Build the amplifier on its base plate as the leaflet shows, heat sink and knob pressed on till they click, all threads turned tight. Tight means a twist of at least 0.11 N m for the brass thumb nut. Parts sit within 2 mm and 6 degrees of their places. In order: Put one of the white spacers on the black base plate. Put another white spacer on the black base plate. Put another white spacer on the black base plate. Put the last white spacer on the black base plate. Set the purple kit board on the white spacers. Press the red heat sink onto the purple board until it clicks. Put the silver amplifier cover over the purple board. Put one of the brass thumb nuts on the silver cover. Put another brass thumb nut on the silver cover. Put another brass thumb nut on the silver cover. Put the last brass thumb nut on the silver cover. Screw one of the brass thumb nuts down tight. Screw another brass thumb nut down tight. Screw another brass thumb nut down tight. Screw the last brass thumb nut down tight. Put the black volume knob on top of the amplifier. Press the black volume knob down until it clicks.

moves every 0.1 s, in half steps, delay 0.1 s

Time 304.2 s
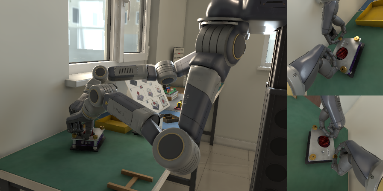C512 R442583483500600500445500416002t517535606i520559608m507545570r491542562l478540556e526528530 L447585457491599508573512432000t517459604i520449606m507455563r490457556l478458551e521556380

Rt502497499i498504499
Rt500497499i499504499
Rt496499500i503502500
Rt492501500i508499500
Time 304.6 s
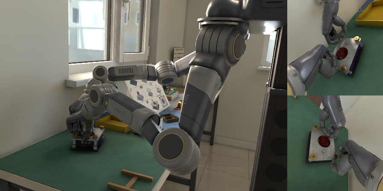C512 R442584483500600500446500416008t518532605i519563607m507545570r490542562l478540556e526528530 L447585457491599508573512432000t517459604i520449606m507455563r490457556l478458551e521556380

Rt490502500i510497500
Rt492503500i507495500
Rt498505500i501494499
Rt504509498i495491497
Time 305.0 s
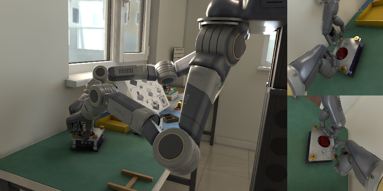C512 R442584483500600500446500416002t508535605i528558607m507545570r490542562l478540556e526528530 L447585457491599508573512432000t517459604i520449606m507455563r490457556l478458551e521556380

Rt507511496i493489495
Rt508508498i495491496
Rt508507497
hold
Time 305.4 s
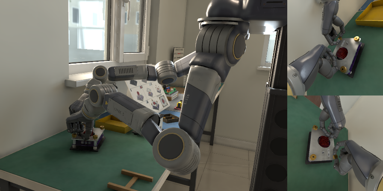C512 R442583483500600500446500416000t511537606i525557608m507545570r490542562l478540556e526528530 L447585457491599508573512432000t517459604i520449606m507455563r490457556l478458551e521556380

Rt508508495i496491494
hold
Rt508509494i496491494
hold
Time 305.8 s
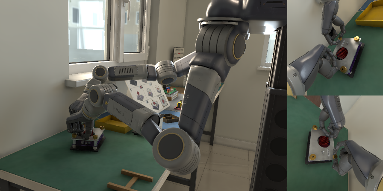C512 R442583483500600500445500416001t514536606i523558608m507545570r491542562l478540556e526528530 L447585457491599508573512432000t517459604i520449606m507455563r490457556l478458551e521556380

Rt507510494i497490494
hold
Rt503499500i498501500
Rt501498500i499504500
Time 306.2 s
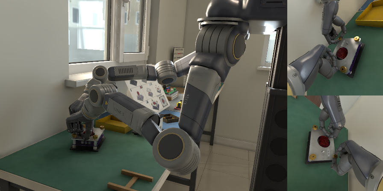C512 R442583483500600500445500416003t519534606i518559608m507545570r490542562l478540556e526528530 L447585457491599508573512432000t517459604i520449606m507455563r490457556l478458551e521556380

Rt501497499i500504499
Rt498498499i502502499
Rt493500500i506500500
Rt489502500i509498500
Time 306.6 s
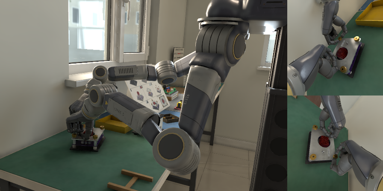C512 R442584483500600500446500416007t516532605i521563607m507545570r490542562l478540556e526528530 L447585457491599508573512432000t517459604i520449606m507455563r490457556l478458551e521556380

Rt490503500i509496500
Rt496504500i504495500
Rt503507499i498492498
Rt507511497i494489496
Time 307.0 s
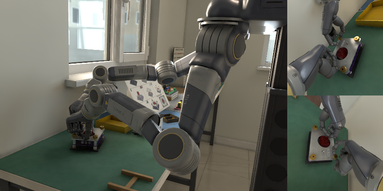C512 R442584483500600500446500416000t509536605i528557607m507545570r491542562l478540556e526528530 L447585457491599508573512432000t517459604i520449606m507455563r490457556l478458551e521556380

Rt508508497i494490495
hold
Rt507507496
Rt508508496
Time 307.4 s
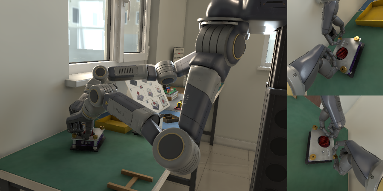C512 R442583483500600500445500416000t511537606i526556608m507545570r490542562l478540556e526528530 L447585457491599508573512432000t517459604i520449606m507455563r490457556l478458551e521556380

Rt508508495i495491494
hold
Rt508509494i495491494
hold
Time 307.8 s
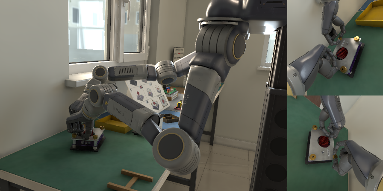C512 R442583483500600500446500416001t514535606i524557608m507545570r490542562l478540556e526528530 L447585457491599508573512432000t517459604i520449606m507455563r490457556l478458551e521556380

Rt507510494
Rt503499500i496500500
Rt503498500i497503500
Rt502497499i497504499
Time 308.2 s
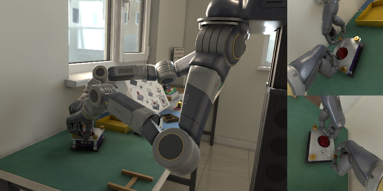C512 R442583483500600500446500416004t518533606i519561608m507545570r490542562l478540556e526528530 L447585457491599508573512432000t517459604i520449606m507455563r490457556l478458551e521556380

Rt500498499i500503499
Rt495499500i504501500
Rt491501500i508498500
Rt490502500i510496500
